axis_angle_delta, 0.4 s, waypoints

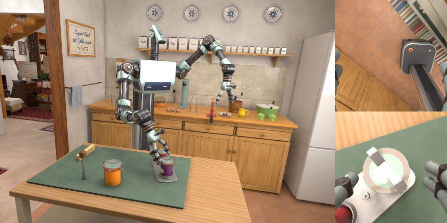R 646 -246 128, 50 29 -81, 51 -86 1, 87, tips 0 -53 146, 12 52 147, -12 51 147. L 458 377 345, 0 0 -100, 0 -100 0, 126, tips 0 75 145, 12 -74 147, -12 -74 147. Base. Camera 1461 -775 604, -81 53 -24, 54 84 5

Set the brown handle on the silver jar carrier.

right position: -6.2 -13.5 4.8; rotation: -0.27 0.31 0.91 26.8; gripper: 8.8; thumb: 0.0 0.0 0.0; index: 0.0 0.0 0.0; middle: 0.0 0.0 0.0
left position: 0.0 -0.1 0.0
base: 0.0 0.0 0.0
